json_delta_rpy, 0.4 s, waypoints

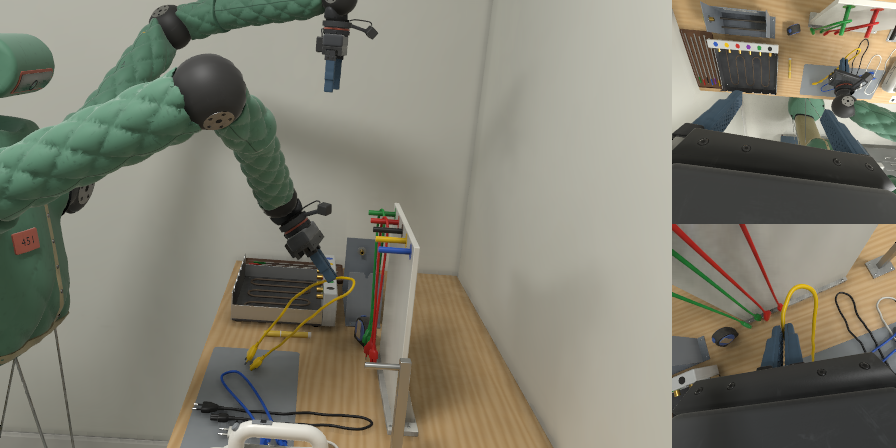R 715 240 243, 63 -3 -78, -4 -100 0, 5. L 654 489 641, 0 0 -100, 0 -100 0, 110. Camera 895 -1323 760, -11 96 -25, 99 13 8

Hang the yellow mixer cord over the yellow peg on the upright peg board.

{"right": {"position": {"x": -2.5, "y": -15.1, "z": 144.6}, "rotation": {"roll": -0.3, "pitch": -7.3, "yaw": -18.1}, "grip": 0.00}, "left": {"position": {"x": 0.0, "y": -0.1, "z": -0.1}, "rotation": {"roll": 0.0, "pitch": -0.1, "yaw": 0.0}}}
